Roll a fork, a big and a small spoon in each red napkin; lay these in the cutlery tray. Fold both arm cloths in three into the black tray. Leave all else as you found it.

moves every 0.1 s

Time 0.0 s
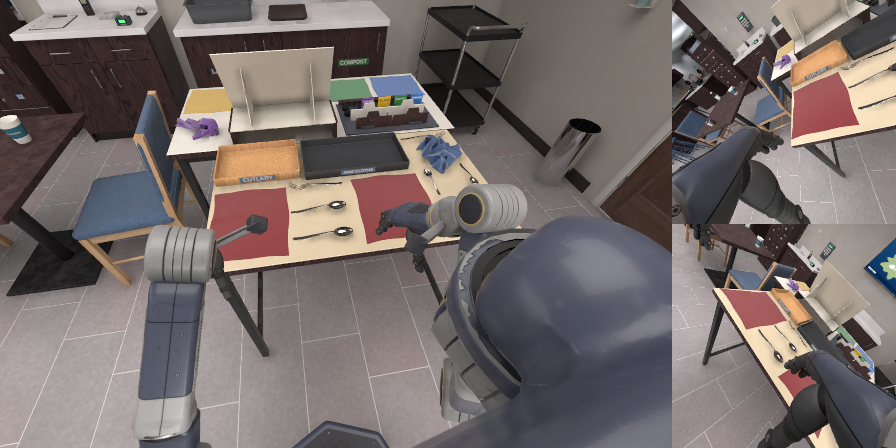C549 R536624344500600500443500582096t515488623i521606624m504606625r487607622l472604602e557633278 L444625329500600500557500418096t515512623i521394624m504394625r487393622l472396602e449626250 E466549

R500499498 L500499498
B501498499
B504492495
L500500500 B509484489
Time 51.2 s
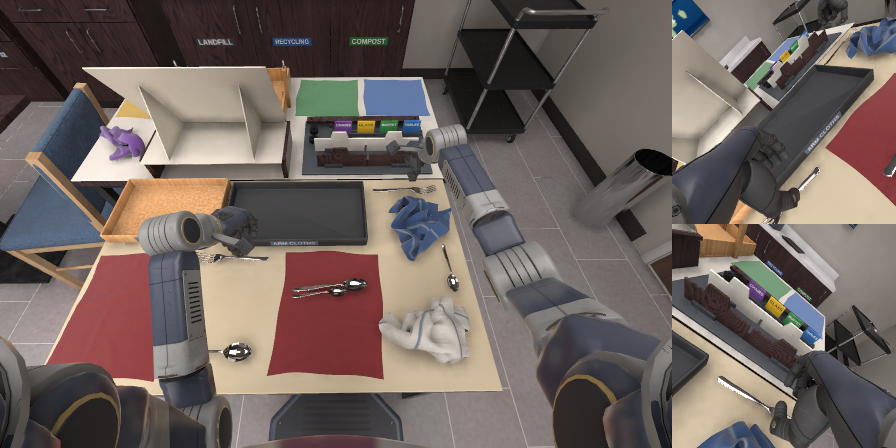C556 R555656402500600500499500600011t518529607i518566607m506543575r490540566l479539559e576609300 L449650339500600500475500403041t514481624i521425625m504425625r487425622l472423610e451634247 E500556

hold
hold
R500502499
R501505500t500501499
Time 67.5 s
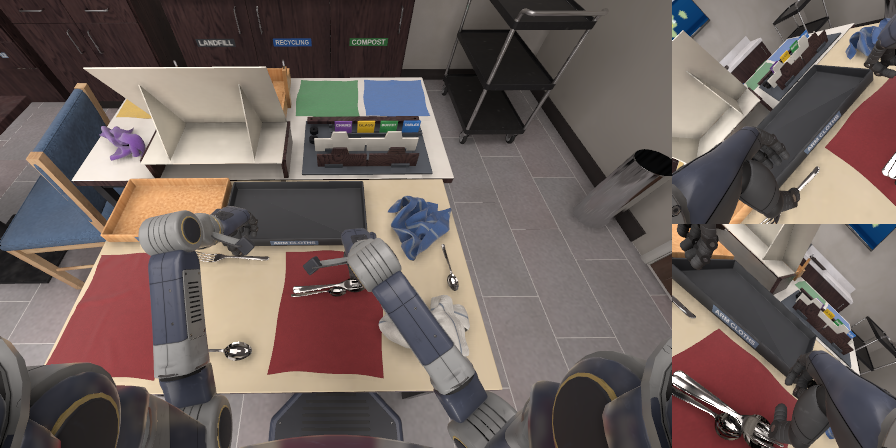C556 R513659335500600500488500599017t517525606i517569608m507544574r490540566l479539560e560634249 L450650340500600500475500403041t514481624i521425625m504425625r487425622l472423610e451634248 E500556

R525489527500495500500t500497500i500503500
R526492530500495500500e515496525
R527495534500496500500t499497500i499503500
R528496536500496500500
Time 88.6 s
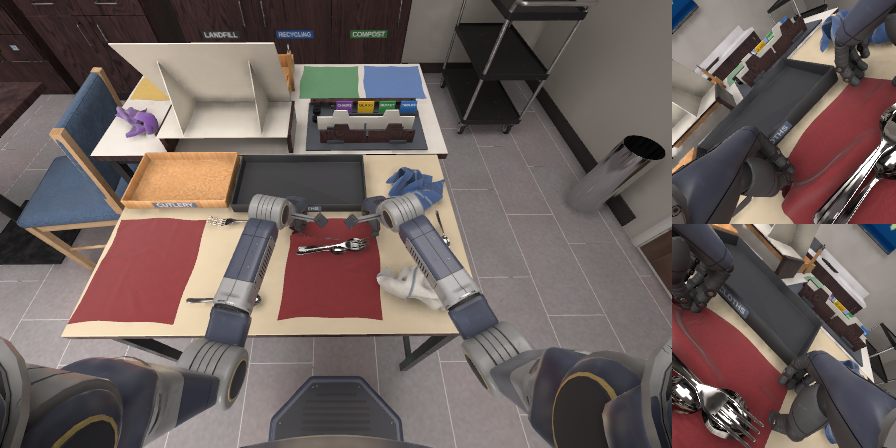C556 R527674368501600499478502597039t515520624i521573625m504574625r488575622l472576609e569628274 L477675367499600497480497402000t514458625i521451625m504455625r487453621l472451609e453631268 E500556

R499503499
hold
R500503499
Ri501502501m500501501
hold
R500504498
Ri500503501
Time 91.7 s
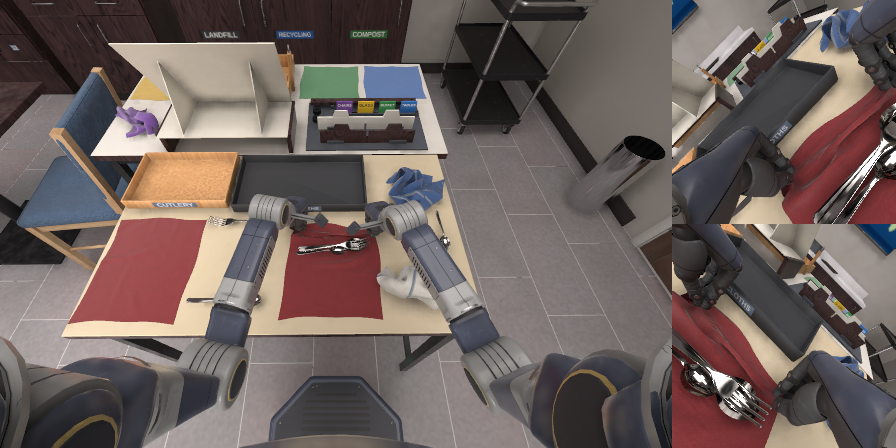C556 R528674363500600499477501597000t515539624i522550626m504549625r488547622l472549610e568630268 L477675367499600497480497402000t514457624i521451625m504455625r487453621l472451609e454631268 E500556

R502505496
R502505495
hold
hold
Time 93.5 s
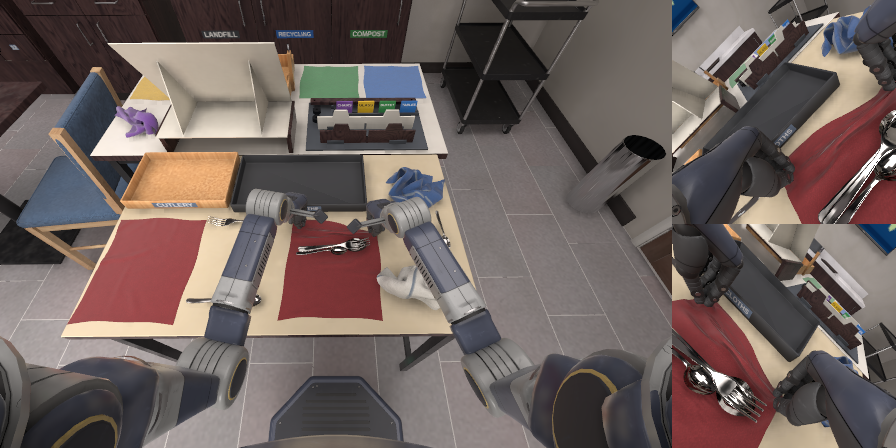C556 R528671362500600498478502597000t515539624i522550626m504548625r488547622l472549610e568630267 L477670367499600497480497402000t515457624i522448626m504451625r487450621l472448609e453631268 E500556

Lt500497499i499503499m500499500
Lt501496499i499504499
Lt501496499
Lt501497499
Lt500498499i500503499
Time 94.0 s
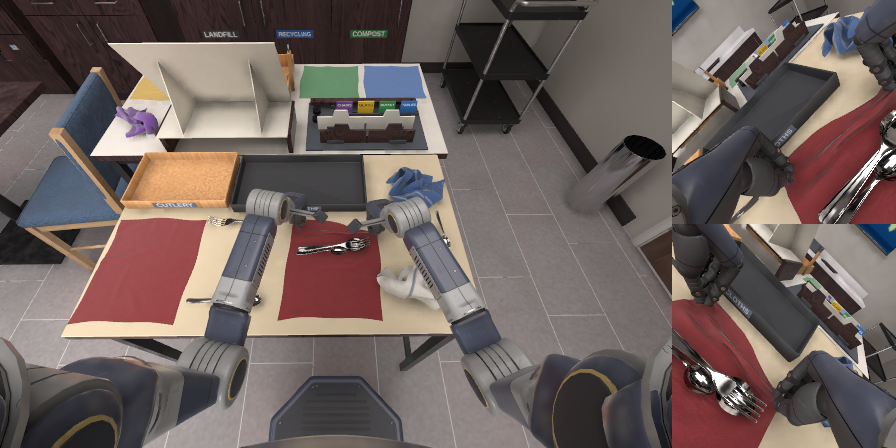C556 R528671362500600498478502597000t515539624i522550626m504548625r488547622l472549610e568630267 L477670367499600497480497402000t514457624i521448626m504450625r487450621l472447609e453631268 E500556

Li500502499
Li500502499
Lt501497499
Li500503499
hold
Lt500497499
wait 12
Li500502499
Lt500498499
hold
Lt500497498
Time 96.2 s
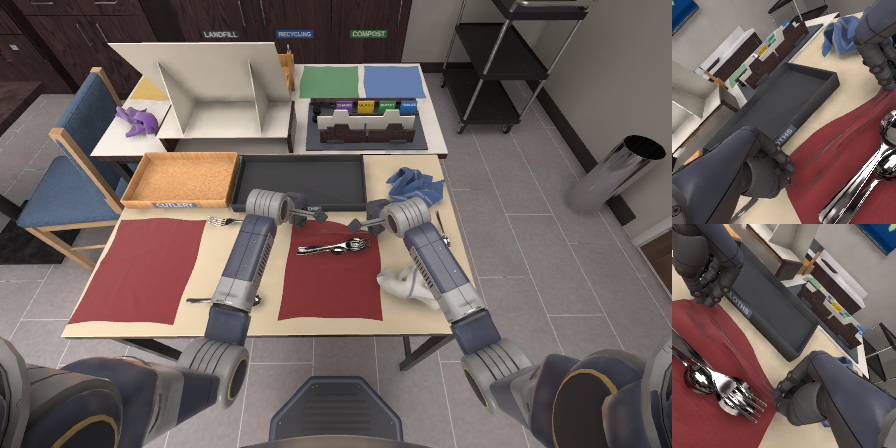C556 R528671362500600498478502597000t515539624i522550626m504548625r488547622l472549610e568630267 L477670367499600497480497402000t515457623i522448626m504450625r487450621l472447609e453631268 E500556

Lt500499499r500499500
L500500499t500501500i500499500m500498500r500498500l500498500
Lt500509500i500493500m500492500r500492501l500494500
L500501499t500505500i500496500m500495500r500496500l500497500
L500501499t500510500i499491500m500490500r500491500l500492500
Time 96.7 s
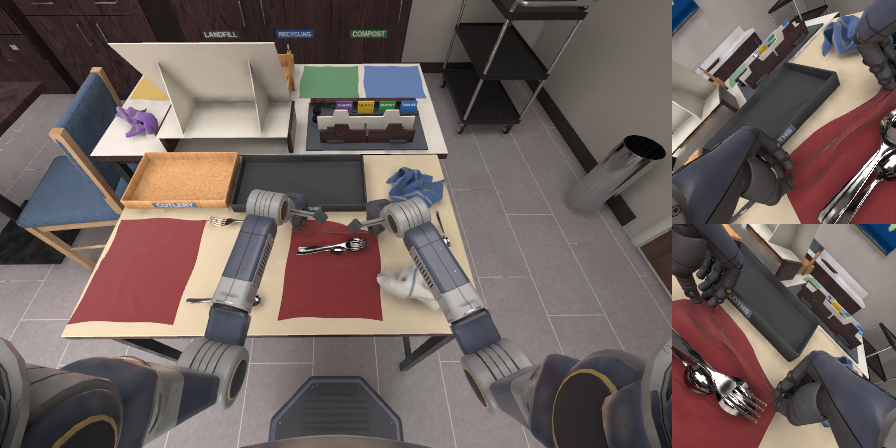C556 R528671362500600498478502597000t515539624i522550626m504548625r488547622l472549610e568630267 L477671367499600497480497402004t515463623i522443626m504444625r487444621l472443609e453631268 E500556

L500501499500499499500t500504501i499497500m500496501r500497500l500496500
L500501499t500508501i499492500m500492501r500492500l500492500
L500501499501500500500t500503500i500498500m500498500r500497500l500497500
L500501499t500507500i500493500m500493500r500492500l500492500
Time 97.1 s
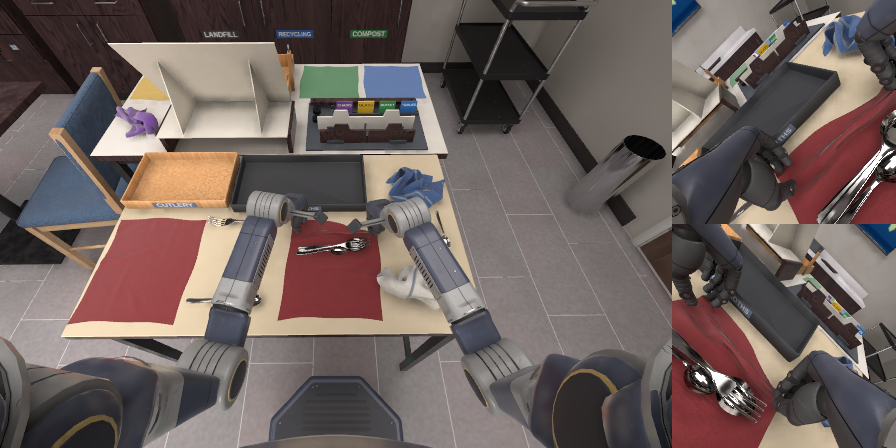C556 R528671362500600498478502597000t515539624i522550626m504548625r488547622l472549610e568630267 L477671367500600497481497402018t514470624i521436626m504437625r487437621l472435609e453631268 E500556

L500501499t501501500i500499500m500499500r500499500l500498500
L500501499t501507500i500493500m500492500r500493500l500492500
L500501499t500501500i500499500m500499500r500499500l500499500
L500502499t500507500i500493500m500492500r500492500l500493500
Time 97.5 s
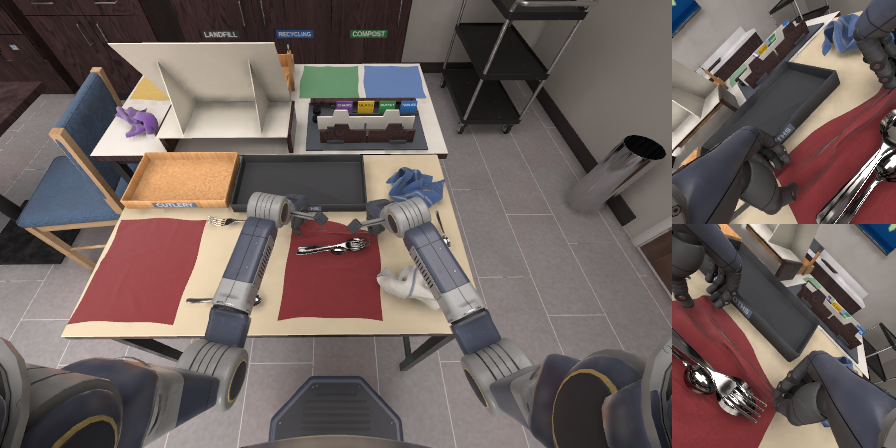C556 R528671362500600498478502597000t515539624i522550626m504548625r488547622l472549610e568630267 L477672367500600498480498402028t515475624i521431626m504432625r487431622l472429609e453631268 E500556

L500502499t500501500i500499500m500499500r500499500l500499500
L500502499501500500500t500505500i500495500m500495500r500495500l500495500
L500503499
L500504499
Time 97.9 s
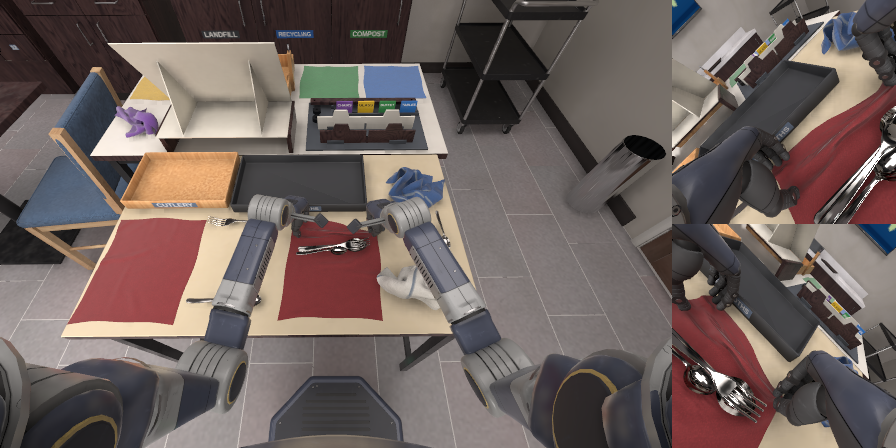C556 R528671362500600498478502597000t515539624i522550626m504548625r488547622l472549610e568630267 L477673367500600498480498402038t515479624i521427626m504427626r487426622l472424609e453631267 E500556

L500503499
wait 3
L499502499
hold
L500503499
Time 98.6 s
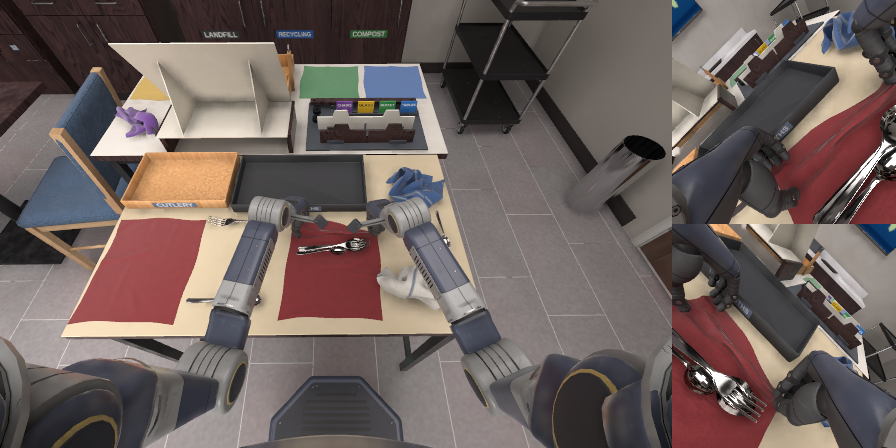C556 R528671362500600498478502597000t515539624i522550626m504548625r488547622l472549610e568630268 L477674367500600499480499402039t515480624i521426626m504426625r487425622l472424609e453631267 E500556

L500504499
Li500499500m500499500
hold
hold
Lm500498500
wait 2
Lt500499500m500499501r500501500l501501500
L499504498t500495500i500504500m500504500r500505500l501505500
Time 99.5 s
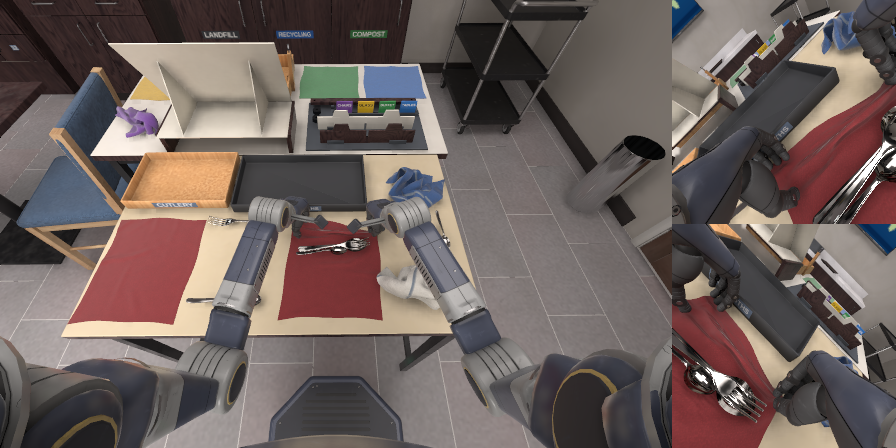C556 R528671362500600498478502597000t515539624i522550626m504548625r488547622l472549610e568630268 L478674367500600499480499402039t515480624i521427625m504426625r487426622l472424609e453631267 E500556

L499504497
L499504495t500496500i500504500m500504500r500505500l500504500
L499505495t500496500i500504500m500504500r500505500l500504500
L499505495i500504500m500504500r500505500l500505500
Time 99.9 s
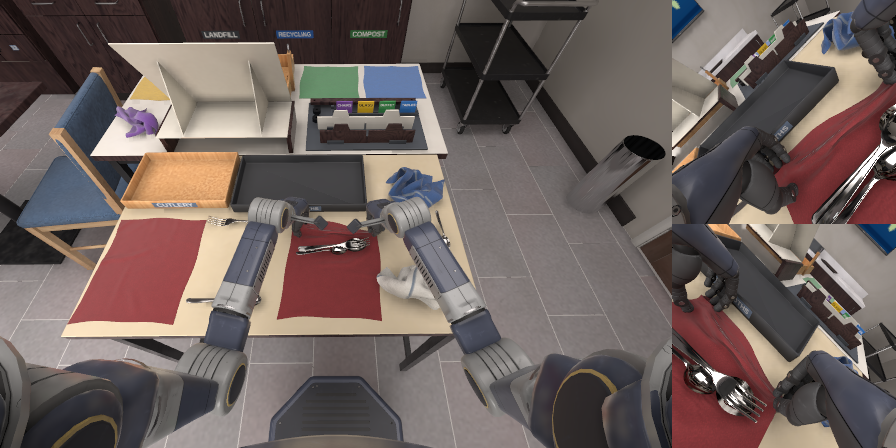C556 R528671362500600498478502597000t515539624i522550626m504548625r488547622l472549610e568630268 L477675367500600500481500402030t515475624i521431625m504430625r487432622l473430609e453631266 E500556

L498505495t500496500i500504500m500504500r500505500l500505500
L498505495t500496500i500504500m500504500r500505500l500505500
L499506495t500496500m500504500r500505500l500505500
L499506495t500496500i500503500m500504500r500505500l500505500
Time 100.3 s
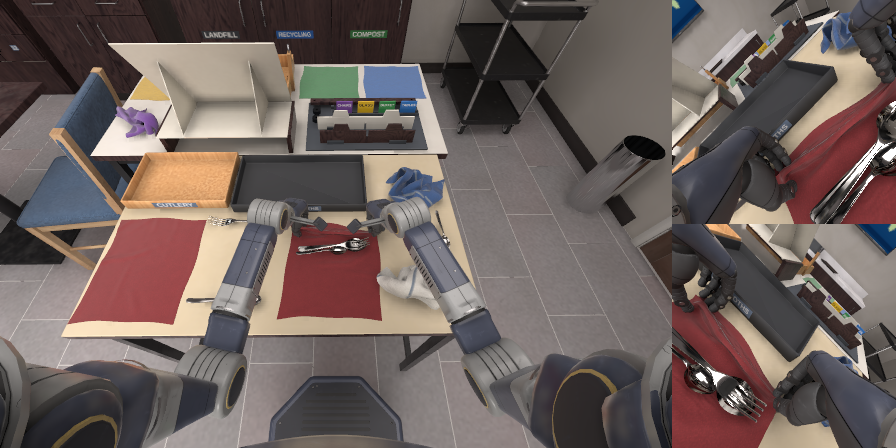C556 R528671362500600498478502597000t515539624i522550626m504548625r488547622l472549610e568630268 L477675366500600499481499402020t515471624i521436625m504436625r487439622l473437609e453632266 E500556

L499506495t500496500i500503500m500504500r500505500l500505500
L498506495499500500500t500496500m500504500r500505500l500505500
L498506495t500496500i500503500m500504500r500505500l500506500
L498506495t500496500m500504500r500506500l500506500
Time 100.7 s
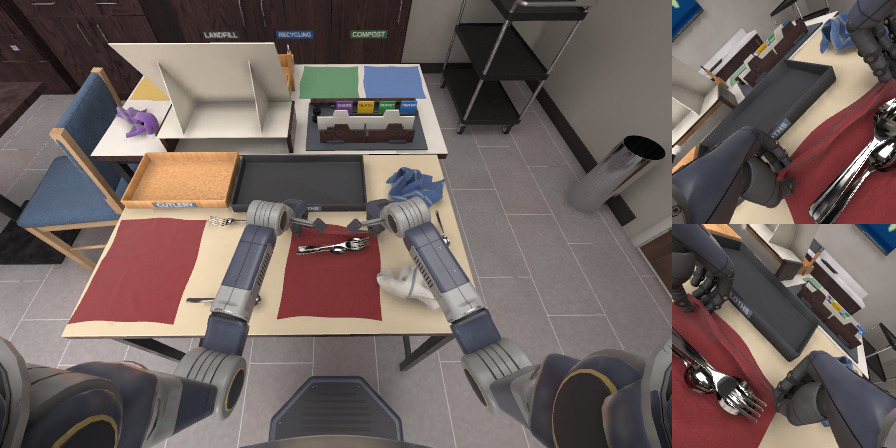C556 R528671362500600498478502597000t515539624i522550626m504548625r488547622l472549610e568630268 L477675365500600499481499402011t515466624i521440625m504441625r487446622l472444610e453632265 E500556

L499505495t500496500i500503500m500504500r500506500l500506500
L499505495t500496501i500503501m500504501r500506500l500506500
L499505496t500496501m500504501
L499506495t500495500i500504500m500504500
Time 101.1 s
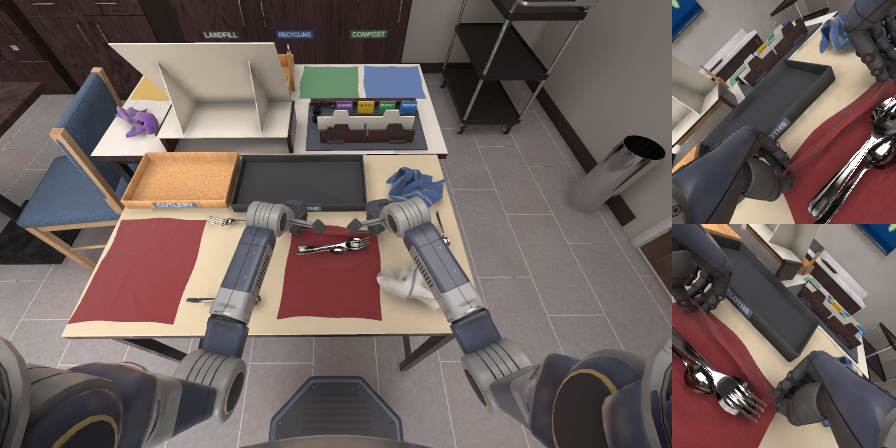C556 R528671362500600498478502597000t515539624i522550626m504548625r488547622l472549610e568630268 L477674364500600499481499402002t515462625i521443626m504447626r487452622l472451610e453632264 E500556

Lt500492500i500505500m500505500
L498506495t500492499i500505500m500505500
L498506495t500495499i500506499m500506499
L498507494t500498498i500508498m500501499
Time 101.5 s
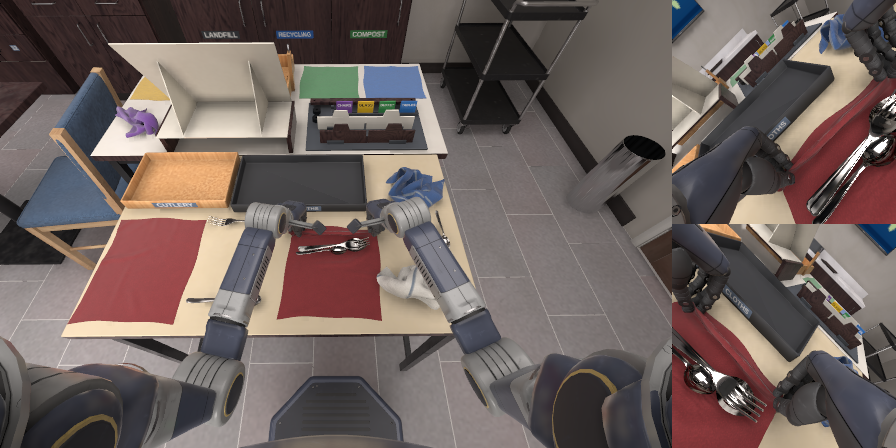C556 R528671362500600498478502597000t515539624i522550626m504548625r488547622l472549610e568630268 L477674363500600499481500402000t515460626i521446626m504449626r487453622l472451610e452632263 E500556

R499499499 Lt500496498i500506498m500502499
L498506493t500491497i499504498m500503498
Lt501486496i499506498m501505499
L499506495t501485495i499507497m501505498
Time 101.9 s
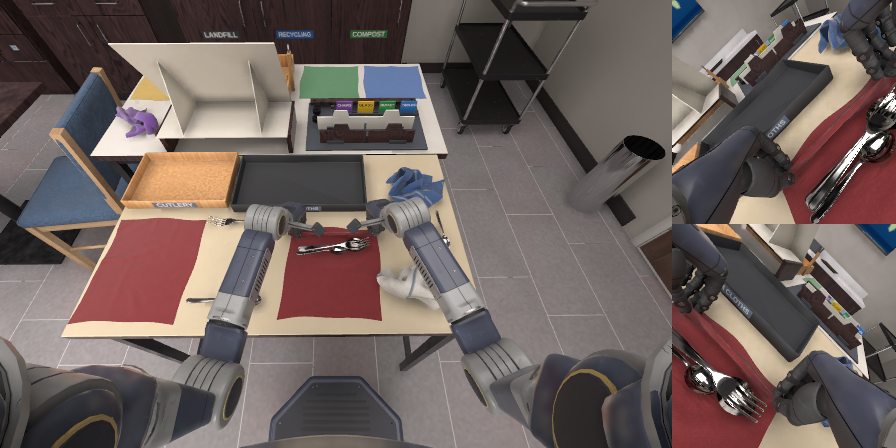C556 R528670362500600498478502597000t515539624i522550626m504548625r488547622l472549610e568630268 L476674362500600499481500402000t515460625i521447626m504449626r487453622l472451610e452632262 E500556

L499506496
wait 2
R500499499t501513496i498491497 L499505496t501484495i499509497
R500498499t501515495i498490496m501496498 L499503496t501482494i499510497m500506498
R500497499t502516494 L499501496
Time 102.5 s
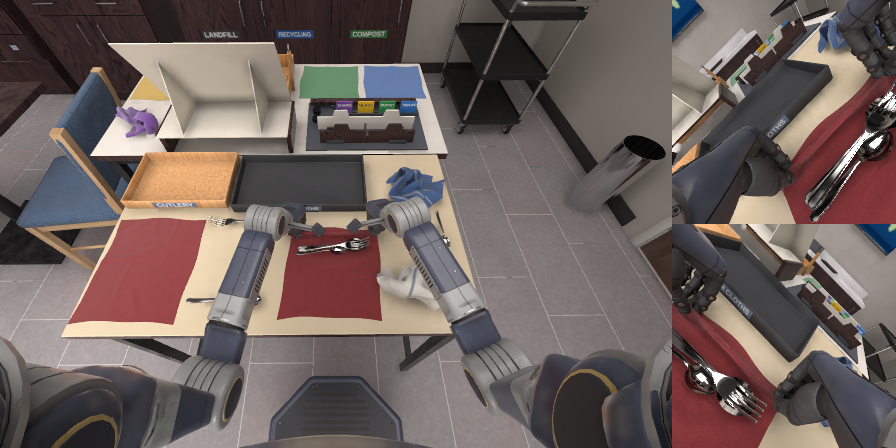C556 R528670362500600498477502597000t515539625i521550625m504548625r488547622l472549610e568630268 L476674362500600499481499402000t515460625i521446626m504449626r487453622l472451610e452632262 E500556

R500495499501501500500i499490496 L499498496t501482493i499510496
R500494499 L500494496t501481493i499510496m501506497
R500494498501500500500 L500491497
R501494498 L500491497
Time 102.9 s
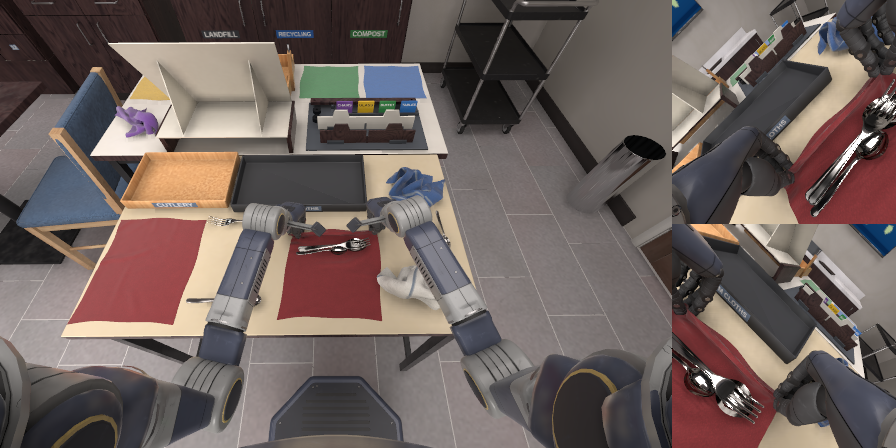C556 R528668362500600500478500598000t515538625i521549625m504547625r488547622l472549610e568630267 L476672360500600498481498402000t515459625i521446626m504450626r487453622l472451610e452633261 E500556

R501494497 L500491497
R500494496 L500492495
R500494495 L500493494
R500494494 L500493494
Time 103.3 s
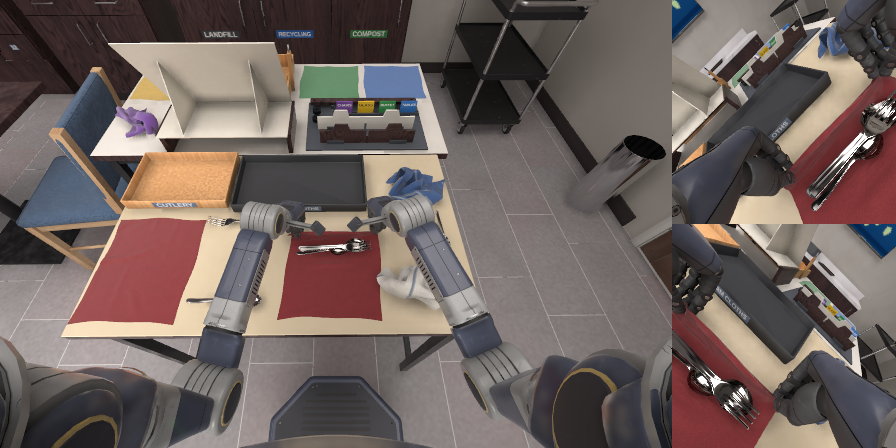C556 R528665360500600500478500598000t515538625i521549625m504547625r488547622l472549610e567631266 L476669359500600498481498402000t515459625i521446626m504450626r487453622l472451610e452633260 E500556

R500494494 L500493494
R500494494 L500493493
R500495493501500500500 L500494493
R500496492 L500495492501500500500
